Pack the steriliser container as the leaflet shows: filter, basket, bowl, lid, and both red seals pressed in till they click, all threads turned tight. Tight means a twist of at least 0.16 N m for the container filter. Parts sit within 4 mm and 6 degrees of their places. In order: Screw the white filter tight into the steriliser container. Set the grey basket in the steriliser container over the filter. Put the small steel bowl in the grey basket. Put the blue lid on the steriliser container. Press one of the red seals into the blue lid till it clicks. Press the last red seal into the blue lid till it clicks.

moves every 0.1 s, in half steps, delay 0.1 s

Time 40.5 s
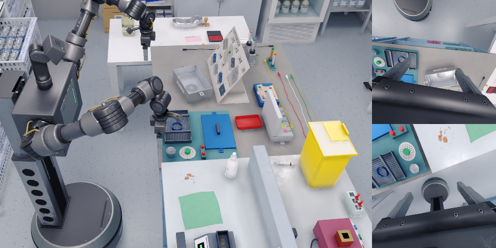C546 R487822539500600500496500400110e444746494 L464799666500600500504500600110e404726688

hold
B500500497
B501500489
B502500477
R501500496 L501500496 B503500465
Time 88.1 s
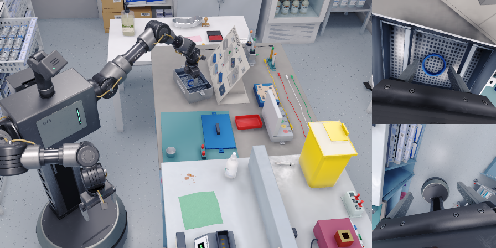C546 R433822446500600500426500433110e371746445 L528869695506600502540500408072e478761661

L483438427497498501500
L477470403499496504500
L475492392
L475504392499498504500
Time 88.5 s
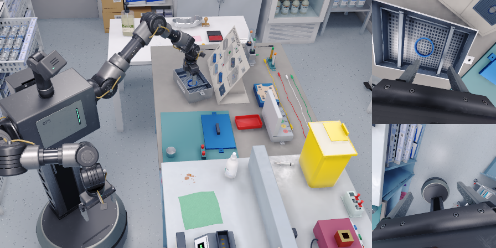C546 R432822445500600500426500433110e371746445 L524857681505600502541500409069e474748656

L473508391497496501500
L471508391497496501500
L471506391
L474506389499498504500
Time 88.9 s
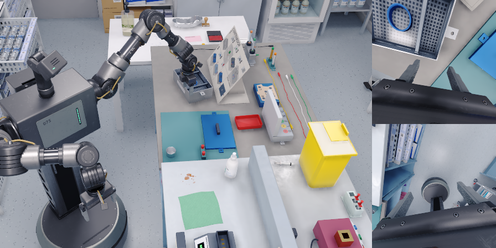C546 R432822446500600500426500433110e371746445 L519858659503600501543500410069e473741651

L475506390
L475506390499498504500
L473506391497496503500e522498470
L473508391
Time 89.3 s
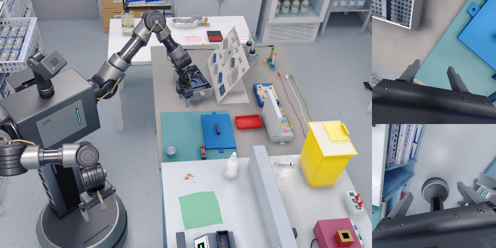C546 R432822445500600500426500433110e371746445 L514860635502600501545500410069e475740646

L473506391499498502500
L473506391499498502500
L475508392
L475508390498496499500e541506438
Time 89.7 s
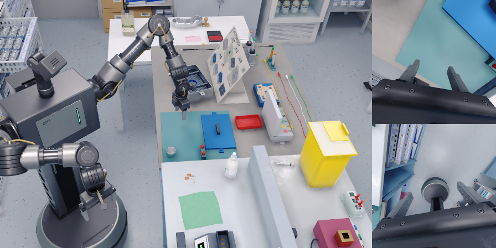C546 R432822446500600500426500433110e371746445 L509861613500600500546500411069e482740638

L475506390e540502423
L474506389
L474506389499498502500
L475506392e532516420
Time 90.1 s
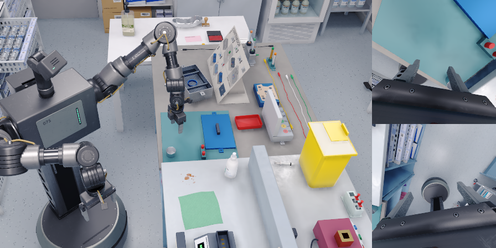C546 R432822446500600500426500433110e371746445 L504863590501600500548500412069e491742623

L475506396498498499500e531526435
L476504410498498499500e530532449
L481502431e523528462
L490502453497498501500e513516471
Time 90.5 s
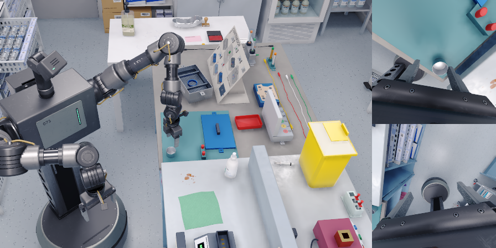C546 R432822445500600500426500433110e371746445 L499864569500600500550500413069e498746608

L496502477e504506484
Le500500494
L498500499500500500500
hold
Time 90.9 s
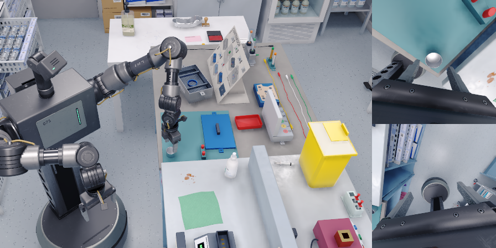C546 R432822445500600500426500433110e371746445 L498865562500600500551500414069e499748603

hold
L499510502
L501526503
L501540503
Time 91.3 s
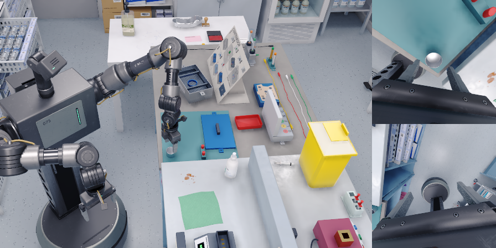C546 R432822445500600500426500433110e371746445 L498865562500600500550500414069e500748603

L502548501
L502544501
L500534500
L497518501
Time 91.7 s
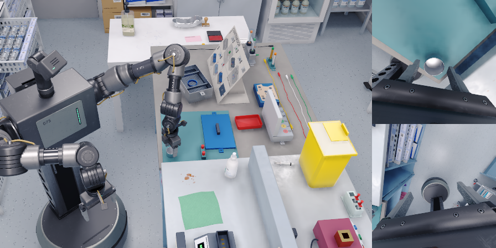C546 R432822445500600500426500433110e371746445 L498874563500600500550500414069e503755600

L497506501
hold
L500500500
hold
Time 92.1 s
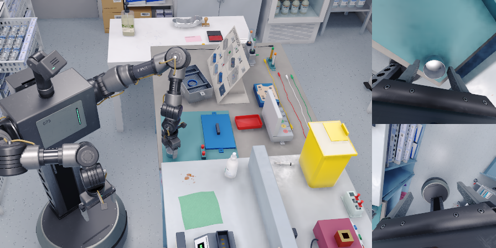C546 R432822445500600500426500433110e371746445 L498877563500600500550500414069e504757599

L500500500500500500475
hold
hold
hold
hold
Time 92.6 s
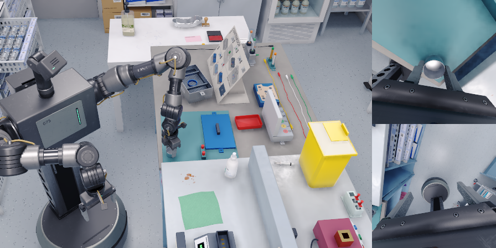C546 R432822445500600500426500433110e371746445 L498877563500600500550500414048e504757599

hold
L499494502500500500495
L502472507
L506452519
L514452554
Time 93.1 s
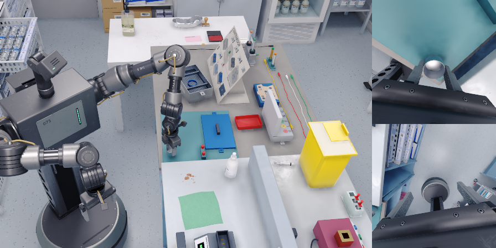C546 R433822445500600500426500433110e371746445 L498873564500600500550500414048e504755600

L522464590500498500500
L525478608
L528484613502498501500
L528484613503498499500
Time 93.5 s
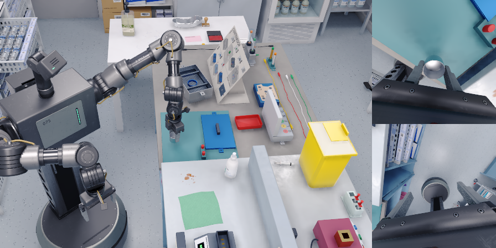C546 R432822446500600500426500433110e371746445 L502866582500600499551499414048e498752623

L526482611503498499500
L524482612503498499500e442488585
L525484614e441474561
L529484616502496501500e441468548
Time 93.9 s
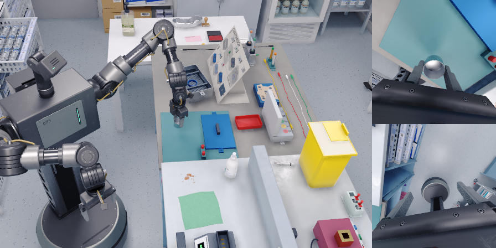C546 R432822445500600500426500433110e371746445 L507863605500600500552500415048e487753645

L529482616e445470539
L529482614e454476532
L527482615501498498500e458478525
L528482613
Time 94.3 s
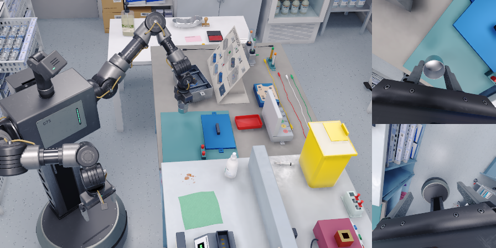C546 R432822445500600500426500433110e371746445 L513860629499600500554500416048e476747654

L528482613501498498500
L528482613502498501500
L528482613502496501500
L528482611
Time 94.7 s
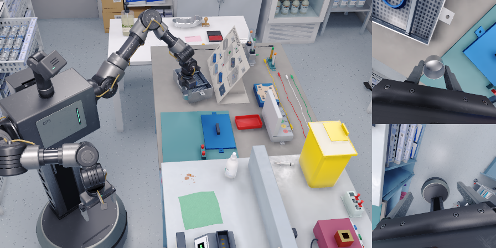C546 R432822446500600500426500433110e371746445 L518856653500600500555500417048e470745657

L526484612
L526484612501498498500
L526484611
L526488602502498501500
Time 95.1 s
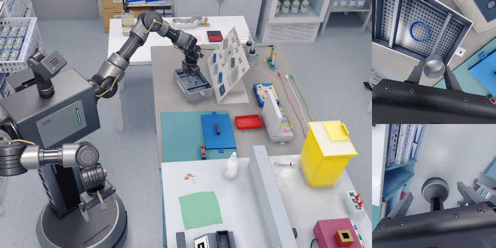C546 R432822446500600500426500433110e371746445 L524853677500600499557500418048e470748659

L521498591502498501500
L515522568
L511542545
L505546521
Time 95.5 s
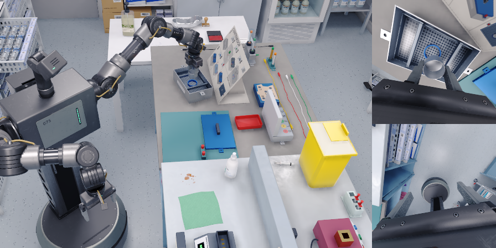C546 R432822446500600500426500433110e371746445 L527855694500600500557500418048e474755661

L502538507
L500520500
hold
hold
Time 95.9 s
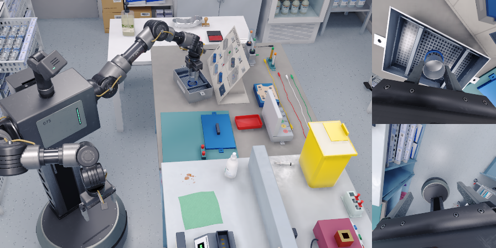C546 R432822446500600500426500433110e371746445 L528861696500600500557500418048e477762662

hold
L500502500
L500516500
L498530499
L499534497
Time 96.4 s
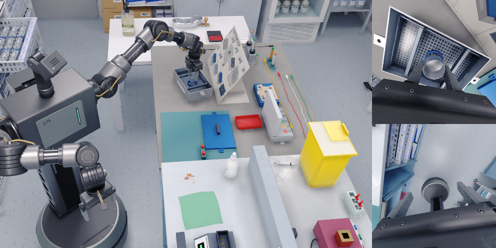C546 R432822446500600500426500433110e371746445 L528862696500600500557500418048e477762662

L499530497
L500526500
L500518500
L500510500
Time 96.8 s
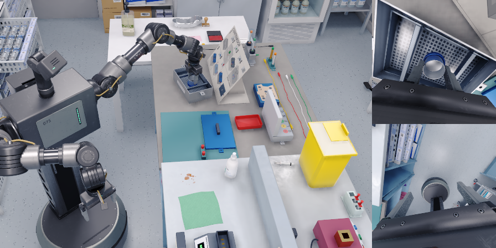C546 R432822446500600500426500433110e371746445 L528869695500600500557500418048e478767663

hold
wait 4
L498498499
hold
hold
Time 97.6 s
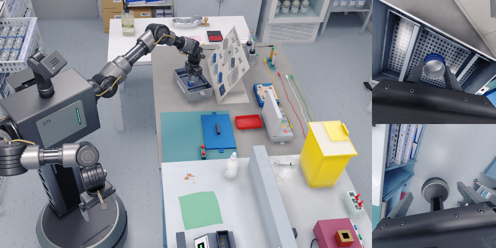C546 R432822446500600500426500433110e371746445 L528870695500600500557500418048e478767664

hold
L498500499500500500514
hold
hold
L500498500
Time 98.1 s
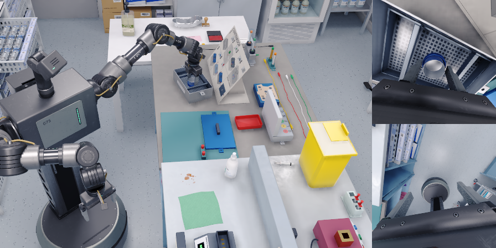C546 R432822446500600500426500433110e371746445 L528870695500600500557500418062e478767664

L500484500
L501460498
L504440484500498500500
L512428464500494500500
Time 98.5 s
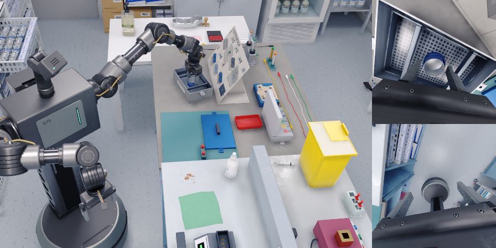C546 R433822446500600500426500433110e371746445 L528867695500600500557500418062e477765663

L518440442500486500480
L524464426500474500500
L530488411498466499500
L536498400498462499500
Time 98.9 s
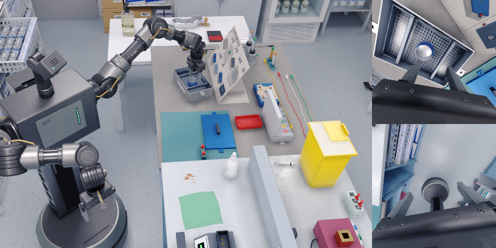C546 R432822445500600500426500433110e371746445 L531855685500600501565500424061e476756659

L539500393500464500500
L538500388500464500500
L536498388500464500500
L536498388498464499500
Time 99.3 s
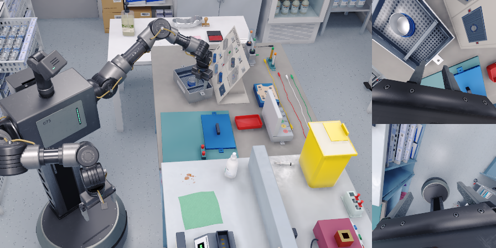C546 R432822446500600500426500433110e371746445 L539855663500600501583500444042e481757655

L538498388498464499500
L538500388498464499500
L538498388500466500500
L538498388500466500500
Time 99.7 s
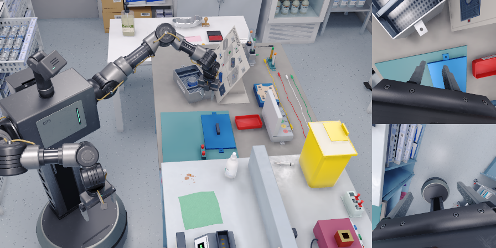C546 R432822446500600500426500433110e371746445 L548855640501600501595500468042e489760648

L538496388498464499500
L539496386498464499500
L535504398498468499500
L527518416498474499500
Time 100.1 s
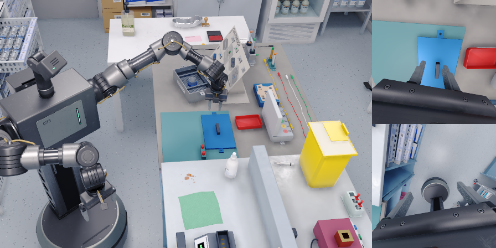C546 R432822446500600500426500433110e371746445 L556854617500600501600500493042e499762633

L519530445498482499500
L510536474
L503530493498498499500
hold
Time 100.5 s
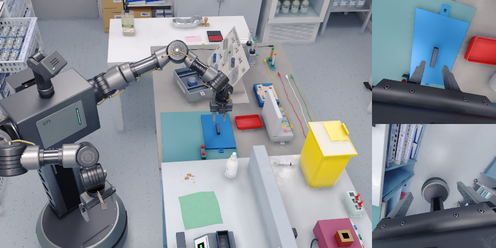C546 R432822445500600500426500433110e371746445 L560860604500600501600500507042e504765622

hold
hold
L500500500
L500504500
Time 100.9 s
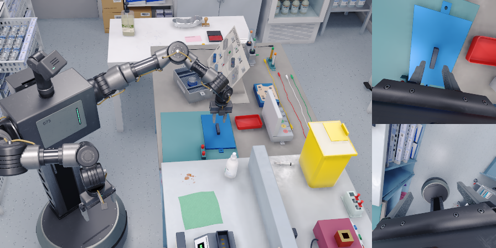C546 R432822446500600500426500433110e371746445 L560862604500600500600500507042e504766623

L500522500
L501542498
L501558498
L501560498
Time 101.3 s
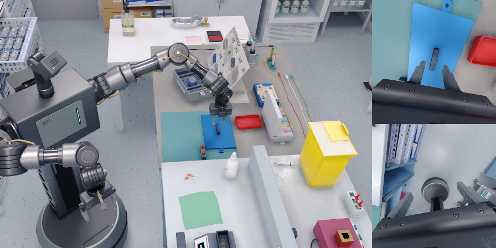C546 R432822446500600500426500433110e371746445 L560866604500600500600500507042e505769622

L498550499
L500534500500502500500
L499518502
hold
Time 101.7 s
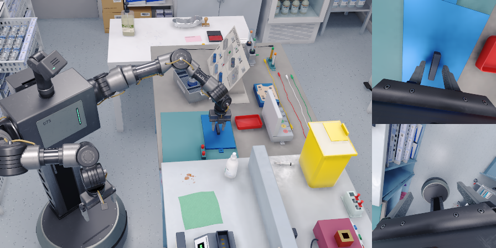C546 R432822446500600500426500433110e371746445 L560877604500600500600500507042e507775621

hold
hold
L498498499500500500460
L498500499500500500460
L500500500500500500460
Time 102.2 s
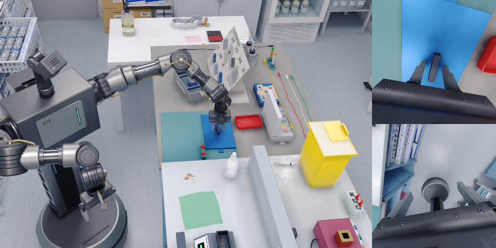C546 R432822446500600500426500433110e371746445 L560877604500600500600500506042e507775621

L500500500500500500460
hold
hold
L500486500
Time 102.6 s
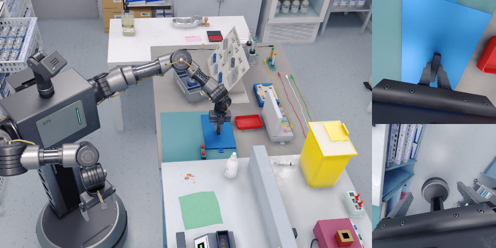C546 R432822446500600500426500433110e371746445 L560878604500600500600500506016e507775621

L500464500
L499434502
L495408509
L486412531500496500500
